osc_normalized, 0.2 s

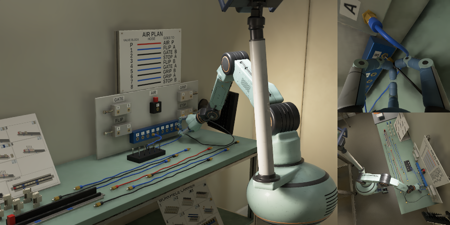R 672 -267 49, 83 2 -56, -56 -2 -83, 8, tips 0 -11 131, 12 5 133, -11 5 133. Base. Camera -790 1548 659, 63 -74 -21, -76 -65 1

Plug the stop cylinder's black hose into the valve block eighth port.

[0.014, 0.003, 0.018, 0.000, 0.000, 0.000, 1.00, 0.000, 0.000, 0.000, 0.000, 0.000, 0.000, 0.000, 0.000, 0.000, 0.000, 0.000, 0.000]
